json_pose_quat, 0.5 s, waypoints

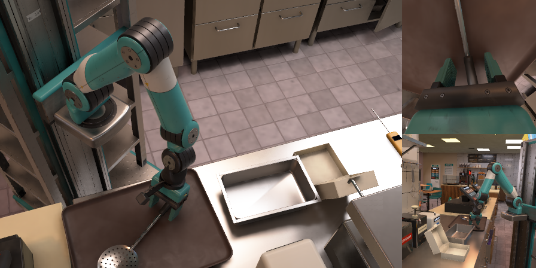R 563 -191 925, 0 -34 -94, -100 0 0, 59. Camera 911 -600 1980, -31 52 -80, 82 57 5
{"arm": {"position": [0.563, -0.191, 0.925], "rotation": [0.124, 0.697, -0.696, 0.122], "gripper": 0.059}}

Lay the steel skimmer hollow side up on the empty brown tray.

{"arm": {"position": [0.563, -0.175, 0.999], "rotation": [0.124, 0.697, -0.695, 0.122], "gripper": 0.094}}
